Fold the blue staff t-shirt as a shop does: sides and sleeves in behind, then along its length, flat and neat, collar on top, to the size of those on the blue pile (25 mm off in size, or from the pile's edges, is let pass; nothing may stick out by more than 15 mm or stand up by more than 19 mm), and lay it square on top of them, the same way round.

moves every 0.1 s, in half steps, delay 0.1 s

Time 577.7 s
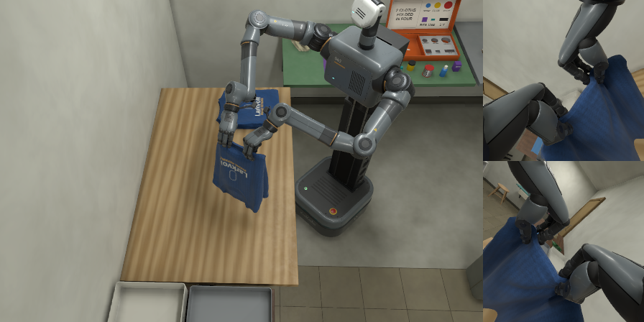C556 R466842504480594472483469407003t516532624i524551625m506553624r487547620e502782625 L489841488480594472582532548003t518469623i524450625m506449625r487451621e602830487

R500498504 L500498504 B500500441
B500500435
R501498503 B500500429
L501498503 B500500424
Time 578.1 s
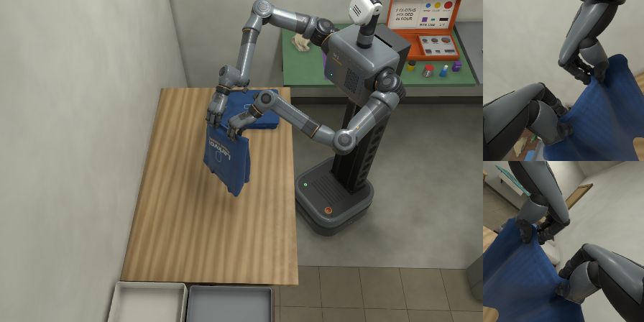C556 R453842533476594476467469411003t516532624i524551625m506553624r487547620e508782646 L472841513476594476589532533003t518469623i524450625m506449625r487451621e583830493

B500500420
B500500419
R502498504 B500500418
B500500419
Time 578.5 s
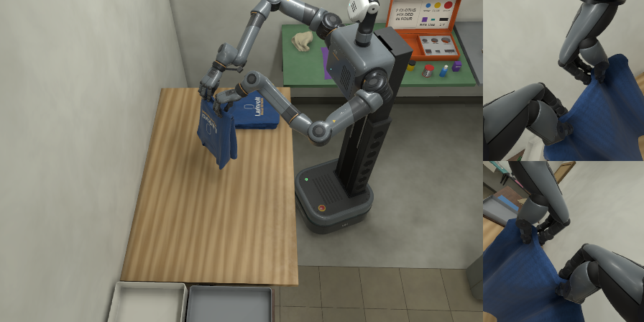C556 R442842575471594482447469421003t515532624i524551625m506553624r487547620e523782671 L457841551471594482594532511003t518469623i524449625m506449625r487451621e560830505

B500500420
B500500423
B500500427
B500500433
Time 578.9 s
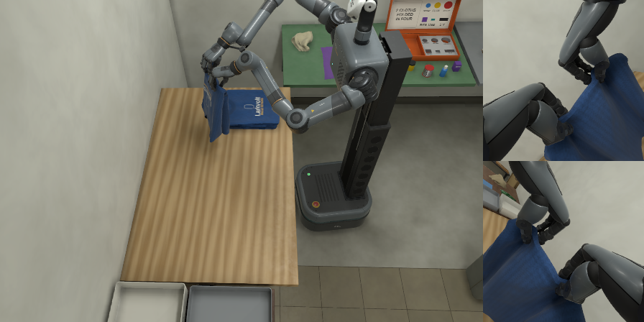C556 R443842619468594489430469436003t515533624i524551625m506553624r487547620e544782693 L451841592467594489594532489003t518469623i524449625m506449625r487451621e541830523

R501498498 B500500441
R500498496 L502498497 B500500449
L501498494 B500500457
B500500466
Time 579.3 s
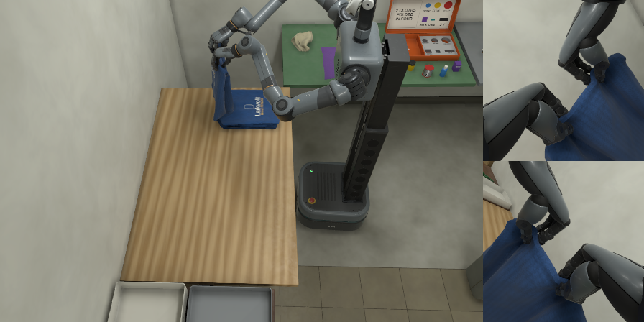C556 R450842652466594495419469450003t515533624i524551625m506553624r487547621e563782706 L454841624466594496590532471003t518469623i524449625m506449625r487451621e529830540

B500500475
R499500497 L500500496 B500500485
R499500495 L499500495 B501500494
B508500500
